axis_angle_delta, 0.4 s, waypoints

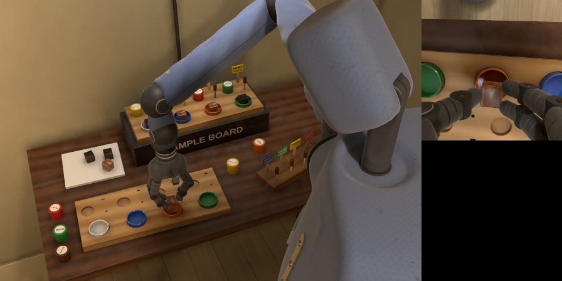R 570 -469 83, 1 0 -100, 83 56 0, 24, tips 0 -25 178, 15 22 179, -15 22 179. Base. Camera 110 559 1298, 23 -71 -66, -96 -27 -4

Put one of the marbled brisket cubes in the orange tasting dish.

position: -0.1 0.2 -2.3; rotation: 0.09 0.14 0.99 0.5; gripper: 0.9; thumb: 0.0 0.4 -0.1; index: 0.0 -0.1 -0.1; middle: 0.0 -0.3 -0.1
base: 0.0 0.0 0.0
